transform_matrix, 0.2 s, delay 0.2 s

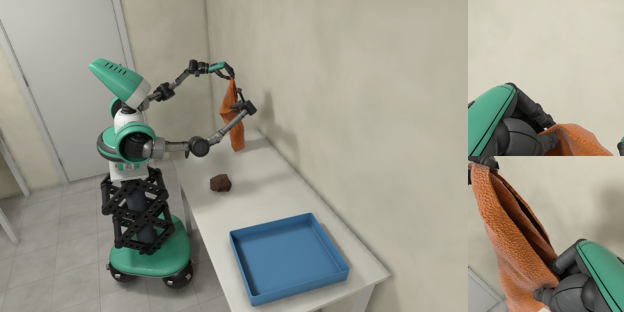R 609 18 330, -52 69 -50, 80 61 1, 0, tips 17 42 125, 22 54 126, 3 49 127, -13 47 122, -27 49 109. L 631 70 487, 66 -26 -70, -65 26 -71, 1, tips 15 -39 125, 22 -56 127, 2 -54 128, -13 -48 122, -28 -49 109. Base. Camera 49 -1519 1123, 28 77 -57, 93 -36 -3
right matrix: -0.313 0.795 -0.520 0.609 0.392 0.606 0.692 0.018 0.865 0.012 -0.502 0.330; gripper: 0.000; thumb: 0.017 0.042 0.125; index: 0.022 0.054 0.126; middle: 0.003 0.049 0.127; ring: -0.013 0.047 0.122; little: -0.027 0.049 0.109
left matrix: -0.367 -0.654 0.661 0.631 -0.930 0.258 -0.262 0.070 0.001 -0.711 -0.703 0.487; gripper: 0.001; thumb: 0.015 -0.039 0.125; index: 0.022 -0.056 0.127; middle: 0.002 -0.054 0.128; ring: -0.013 -0.048 0.122; little: -0.028 -0.049 0.109
base: 0.000 0.000 0.000

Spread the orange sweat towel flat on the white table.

right matrix: -0.362 0.817 -0.449 0.622 0.435 0.574 0.694 0.009 0.825 0.056 -0.563 0.338; thumb: 0.022 0.086 0.096; index: 0.018 0.027 0.112; middle: 0.005 0.035 0.118; ring: -0.013 0.048 0.122; little: -0.027 0.050 0.109
left matrix: -0.367 -0.654 0.662 0.643 -0.930 0.257 -0.262 0.072 0.001 -0.712 -0.702 0.486; gripper: 0.000; thumb: 0.022 -0.084 0.097; index: 0.019 -0.025 0.112; middle: 0.006 -0.034 0.117; ring: -0.013 -0.047 0.122; little: -0.028 -0.050 0.109
